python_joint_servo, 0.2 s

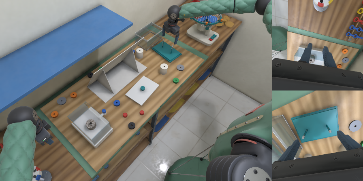R joints 91 52 -107 88 -89 74 -54, 853 -393 150, -1 0 -100, -100 1 1, 110. L joints 106 81 -112 105 90 -83 -58, 666 611 252, 0 0 -100, 99 15 0, 32. Torso joints 774. Base. Camera 206 489 1021, 43 -37 -82, -65 -76 0
right.servo_j([1.596, 0.902, -1.871, 1.532, -1.546, 1.289, -0.938])
right.gripper.move(0.110)
left.servo_j([1.852, 1.421, -1.954, 1.838, 1.578, -1.448, -1.015])
left.gripper.move(0.032)
torso.move(0.774)
base.move(0.000, 0.000, 0.000)

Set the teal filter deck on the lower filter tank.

right.servo_j([1.568, 0.889, -1.873, 1.512, -1.557, 1.266, -0.942])
left.servo_j([1.852, 1.420, -1.954, 1.837, 1.578, -1.448, -1.016])
